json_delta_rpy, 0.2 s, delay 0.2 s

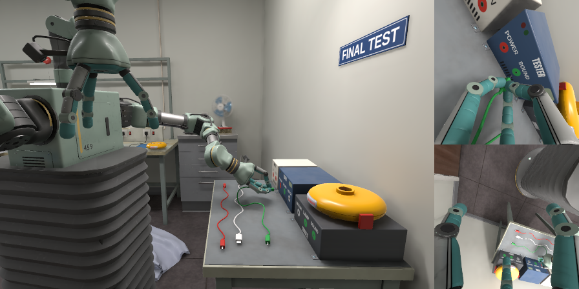R 334 -259 351, 0 0 -100, 0 100 0, 142, tips 0 -82 147, 71 41 147, -71 41 147. L 635 246 57, 81 20 -54, 53 13 84, 3, tips 0 4 144, 11 -3 146, -11 -4 145. Base. Camera 602 -616 386, -19 97 -18, 98 19 -1

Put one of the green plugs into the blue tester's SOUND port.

{"left": {"position": {"x": 0.8, "y": -0.3, "z": -0.1}, "grip": 0.10}}
